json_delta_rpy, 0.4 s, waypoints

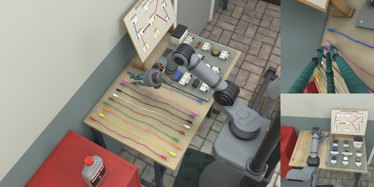R 764 -72 46, 80 0 -60, -31 -86 -41, 24. Base. Camera 2 911 1653, 34 -46 -82, -85 -52 -6

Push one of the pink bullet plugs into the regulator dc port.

{"arm": {"position": {"x": 6.5, "y": 0.0, "z": -14.0}, "rotation": {"roll": -0.6, "pitch": -0.3, "yaw": 0.0}}, "base": {"forward": 0.0, "left": 0.2, "turn_left": 0.0}}
